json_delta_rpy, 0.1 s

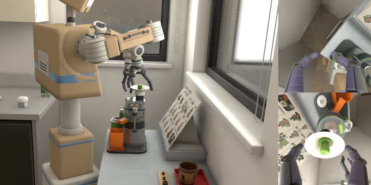R 412 13 1104, 28 21 -94, -62 78 -1, 119, tips 0 -69 147, 0 67 147. L 486 280 1013, 0 0 -100, 17 -99 0, 36, tips 0 26 146, 0 -26 147. Base. Camera -472 -1448 1525, 50 83 -26, 86 -51 4

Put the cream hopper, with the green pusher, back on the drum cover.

{"right": {"grip": 0.96, "thumb": {"thumb_x": 0.0, "thumb_y": -1.1, "thumb_z": -0.1}, "index": {"index_x": 0.0, "index_y": 1.8, "index_z": -0.1}}}
